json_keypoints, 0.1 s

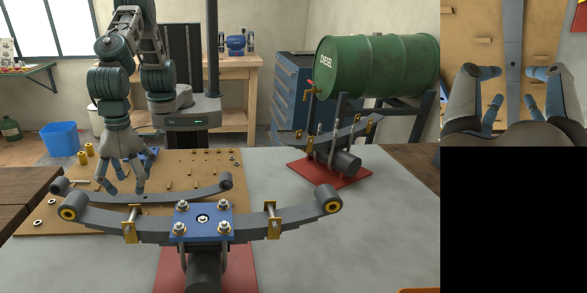R 624 -65 78, 0 0 -100, 70 -71 0, 71, tips 0 -45 157, 45 0 157, 0 45 157, -45 0 158. Base. Camera 1218 165 487, -89 2 -46, 3 100 -2
{"arm": {"points": [623.8, -64.9, 198.2, 592.1, -32.6, 78.1, 655.9, -97.6, 78.3], "thumb": [0.0, -44.8, 157.4], "index": [45.2, 0.0, 157.2], "middle": [0.0, 45.3, 157.5], "ring": [-45.1, 0.0, 157.8]}, "base": [0.0, 0.0, 0.000]}

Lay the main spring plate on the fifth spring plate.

{"arm": {"points": [623.5, -64.6, 193.6, 591.9, -32.3, 73.5, 655.5, -97.1, 73.7], "thumb": [0.0, -44.7, 157.4], "index": [45.7, 0.0, 157.2], "middle": [0.0, 45.0, 157.4], "ring": [-44.9, 0.0, 157.8]}}
